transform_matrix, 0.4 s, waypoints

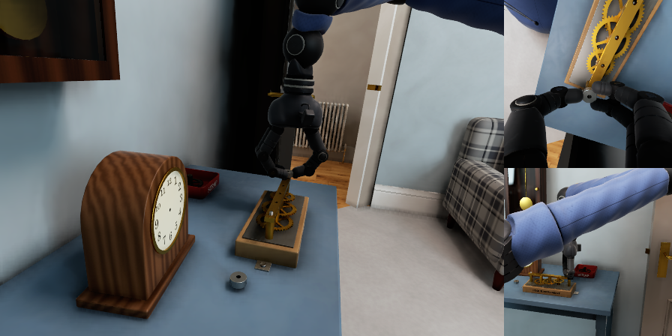R 614 -195 81, 0 0 -100, 86 51 0, 11, tips 0 -18 158, 15 15 159, -15 15 160. Base. Camera 443 401 299, 38 -87 -32, -91 -42 7
matrix: -0.511 0.860 0.003 0.614 0.860 0.511 -0.001 -0.195 -0.003 0.002 -1.000 0.081; gripper: 0.011; thumb: 0.000 -0.018 0.158; index: 0.015 0.015 0.159; middle: -0.015 0.015 0.160
base: 0.000 0.000 0.000

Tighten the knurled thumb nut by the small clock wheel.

matrix: -0.826 0.564 0.006 0.615 0.564 0.826 -0.005 -0.195 -0.008 -0.001 -1.000 0.082; gripper: 0.020; thumb: 0.000 -0.024 0.159; index: 0.015 0.020 0.160; middle: -0.015 0.021 0.160
base: -0.001 0.000 0.000
